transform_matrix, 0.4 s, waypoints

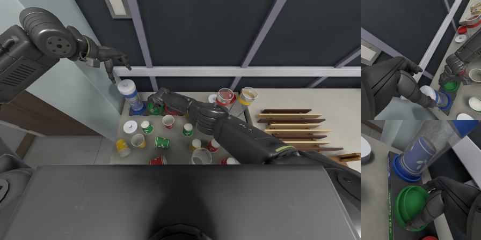R 550 168 -9, 3 -1 -100, 67 74 1, 79, tips 12 -7 104, 17 85 105, 3 85 105, -11 81 102, -23 80 90. L 475 221 324, 1 0 -100, -88 48 -1, 72, tips 13 4 104, 18 -78 107, 3 -83 105, -10 -84 102, -24 -84 88. Base. Head 0 63. Camera 114 2 646, 45 0 -89, 0 -100 0
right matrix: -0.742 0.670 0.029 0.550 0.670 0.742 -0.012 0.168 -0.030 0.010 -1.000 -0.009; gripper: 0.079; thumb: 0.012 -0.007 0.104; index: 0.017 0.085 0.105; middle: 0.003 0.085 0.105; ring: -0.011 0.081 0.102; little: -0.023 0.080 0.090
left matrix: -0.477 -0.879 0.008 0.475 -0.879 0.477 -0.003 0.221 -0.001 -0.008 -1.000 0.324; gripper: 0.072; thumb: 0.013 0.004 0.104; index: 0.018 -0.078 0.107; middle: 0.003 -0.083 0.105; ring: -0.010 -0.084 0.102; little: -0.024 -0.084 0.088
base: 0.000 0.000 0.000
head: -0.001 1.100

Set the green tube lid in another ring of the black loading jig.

right matrix: -0.742 0.670 0.027 0.551 0.670 0.742 -0.013 0.167 -0.029 0.009 -1.000 -0.008; gripper: 0.064; thumb: 0.013 0.010 0.106; index: 0.016 0.075 0.107; middle: 0.004 0.081 0.106; ring: -0.010 0.077 0.103
left matrix: -0.477 -0.879 0.006 0.476 -0.879 0.477 -0.002 0.221 -0.001 -0.007 -1.000 0.323; gripper: 0.073; thumb: 0.013 0.004 0.105; index: 0.017 -0.083 0.105
head: -0.001 1.098
